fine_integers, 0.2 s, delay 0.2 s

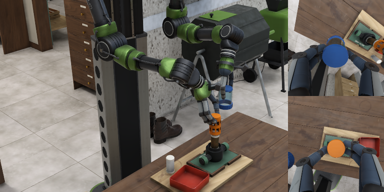R 559 87 1008, 38 24 -89, 54 -84 0, 36, tips 0 -27 145, 12 26 146, -12 26 146. L 440 223 1031, 0 0 -100, 66 -75 0, 48, tips 0 32 145, 12 -33 146, -12 -32 146. Base. Camera 1780 -792 1844, -81 39 -44, 45 89 -4
55912,8727,100828,-28187,-8223,-6701,3587,0,-2679,14524,1152,2606,14637,-1151,2630,14648,44011,22271,103150,-29415,-10995,-48,4777,0,3242,14462,1151,-3299,14641,-1152,-3192,14648,0,0,0

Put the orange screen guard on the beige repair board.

47234,5802,102007,-27861,-8975,-6591,2118,0,-1872,14325,1152,1936,14461,-1151,1854,14461,44001,22277,103179,-29404,-10991,-58,3308,0,-68,13202,1151,-480,13836,-1152,-384,13750,-16,14,3
